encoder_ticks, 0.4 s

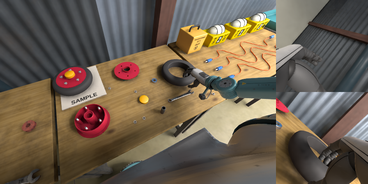R joints 107 99 -146 113 -42 -27 125, 414 -481 38, 42 -4 -91, 90 -8 42, 53, tips 15 13 124, 21 80 125, 4 81 125. L joints 31 98 22 133 34 -80 144, 434 438 631, 100 -9 2, -8 -96 -26, 96, tips 15 12 123, 21 -106 124, 4 -106 125. Torso joints 309. Base. Head -25 54. Camera 134 -31 535, 53 -25 -81, -42 -91 0
3267,3172,390,3338,1572,1741,3467,53,15,13,124,21,80,125,4,81,125,2398,3165,2299,3562,2433,1137,3689,96,15,12,123,21,-106,124,4,-106,125,309,0,0,2048,1762,2661

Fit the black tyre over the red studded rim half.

3267,3170,390,3338,1571,1740,3468,40,15,20,124,21,75,125,4,73,125,2399,3165,2300,3562,2433,1137,3689,96,15,12,123,21,-106,124,4,-106,125,310,0,0,2048,1762,2661
